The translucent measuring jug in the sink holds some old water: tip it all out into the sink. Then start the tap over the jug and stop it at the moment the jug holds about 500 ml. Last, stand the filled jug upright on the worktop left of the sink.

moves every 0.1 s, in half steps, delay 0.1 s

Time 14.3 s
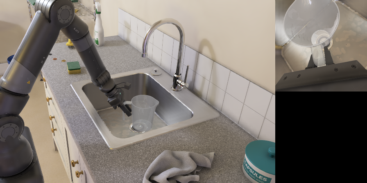C530 R496688522559580498496500400022e432556478

hold
R500502498500500502526
R500502500
hold
hold
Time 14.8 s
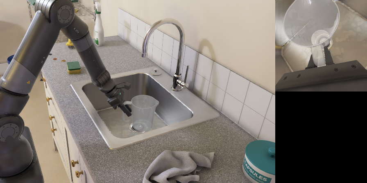C530 R496688522559581498496500400027e432556478

hold
hold
R500498500
R498490500
R496476500
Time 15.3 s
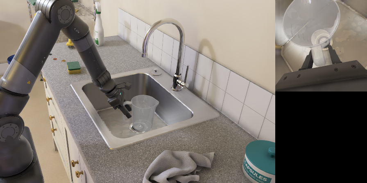C530 R496688522559581498496500400048e432556477

R492456500
R490436500500498500496
R484416498500494500500
R480404491500490500494
R479402483500484502500
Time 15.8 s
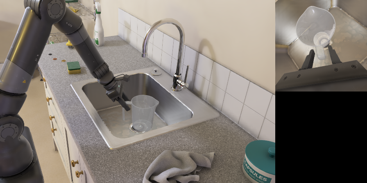C530 R493673521559581500499500400042e422547466

R481404477502480504500
R493410468502474504500
R511418460502470504500
R537432455502470504500
R557446454502470504500
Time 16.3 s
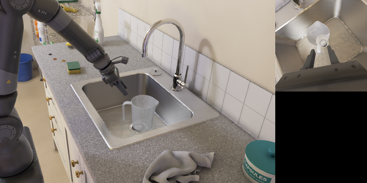C530 R492650514555583513520502402042e406539447

R577462454500470504500
R589474457500472504500
R597486465500474502500
R601492471502476502500
R605496481500476504500
